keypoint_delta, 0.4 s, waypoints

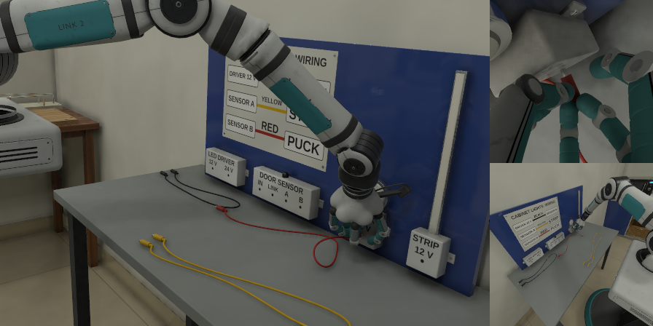R 264 437 977, 16 85 50, -71 45 -54, 6, tips 0 -9 144, 37 -11 147, 8 10 145, -9 8 145, -27 -9 146. Base. Camera 1301, 2 29 96, 100 -5 0

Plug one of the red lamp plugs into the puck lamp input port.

R491505493518484512529483521t500501499i500500500m497497498r504499498l500500500 B500500500
